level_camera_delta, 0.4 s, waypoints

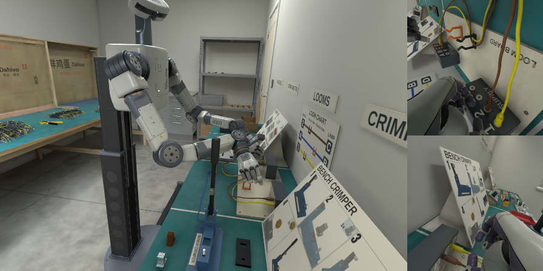R 238 428 729, 40 84 -35, -13 -33 -93, 11, tips 18 28 106, 18 65 107, 6 43 74, -10 41 65, -22 40 58. L 329 453 1048, 81 58 1, 16 -24 96, 11, tips 18 -28 107, 18 -65 108, 6 -44 74, -10 -41 65, -22 -40 57. Base. Camera 1333, 1 31 95, 100 -4 0

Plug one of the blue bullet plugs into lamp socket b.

R461488555507451507501i500500500m500500500r500500501l501499502 L481457511500499501499t500500500i500500500m500500500r500501502l501501503 B500500500
